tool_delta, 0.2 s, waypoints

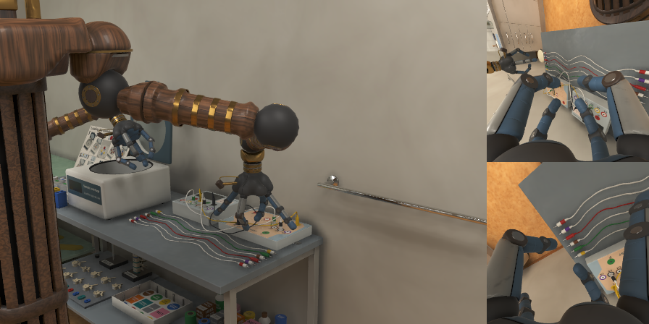R 23 613 1631, -1 100 0, 51 0 86, 50, tips 0 -41 173, 141 0 162, 0 29 164, -146 0 158. L -400 476 1976, 52 70 -49, -85 50 -17, 54, tips 0 39 179, 34 0 179, 0 -35 179, -34 0 180. Base. Camera 755, 0 24 97, 100 1 0

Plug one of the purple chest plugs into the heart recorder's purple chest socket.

R486484523500500518481t500511490i504500496m500490499r501500500 L500500500500500500485t500493496i486500493m500514493r514500493 B500500500
